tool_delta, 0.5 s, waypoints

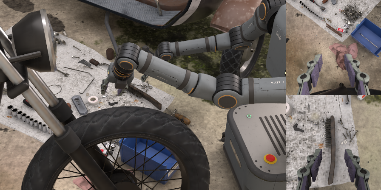R 10 1422 1768, -34 88 33, 70 0 71, 46. L -115 1050 1229, -29 89 36, 96 25 14, 45. Camera 1576, -1 66 75, 100 1 0

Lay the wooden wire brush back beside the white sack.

done
